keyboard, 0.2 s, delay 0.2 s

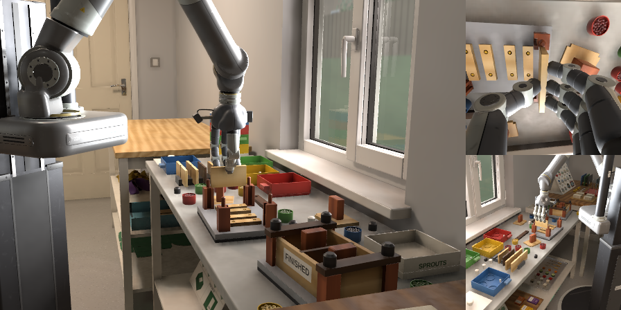R -12 267 1297, -2 100 10, -24 -10 97, 5, tips 0 -15 175, 30 13 178, 0 13 178, -30 13 178. Base. Camera 1176, 0 18 98, 100 0 0

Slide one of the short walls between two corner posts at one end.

> f1 x5
